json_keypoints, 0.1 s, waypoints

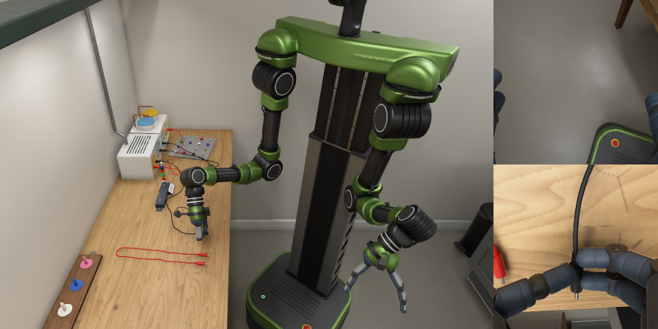R 437 -250 24, -8 9 -99, -74 -67 0, 1, tips 0 -9 125, 12 9 129, -12 10 130. L 362 361 152, 47 25 -85, 22 -96 -16, 126, tips 0 75 145, 12 -74 147, -12 -74 147. Base. Camera 1005 406 961, -64 -51 -58, -64 77 3
{"right": {"points": [447.0, -260.8, 142.6, 444.5, -243.1, 23.5, 429.2, -257.0, 23.6], "thumb": [0.0, -8.5, 124.8], "index": [11.5, 9.0, 128.8], "middle": [-11.5, 9.6, 130.3]}, "left": {"points": [305.7, 330.6, 253.9, 378.0, 290.5, 140.3, 345.6, 431.0, 164.1], "thumb": [0.0, 75.2, 145.4], "index": [11.5, -74.1, 146.5], "middle": [-11.5, -74.1, 146.5]}, "base": [0.0, 0.0, 0.000]}

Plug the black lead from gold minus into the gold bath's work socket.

{"right": {"points": [367.8, -299.3, 163.6, 397.1, -301.2, 46.8, 385.5, -317.5, 45.9], "thumb": [0.0, 10.5, 109.8], "index": [11.5, -7.4, 118.4], "middle": [-11.5, -10.5, 116.4]}, "left": {"points": [305.3, 330.2, 254.1, 377.7, 290.1, 140.5, 345.2, 430.6, 164.2]}, "base": [0.0, 0.0, 0.001]}
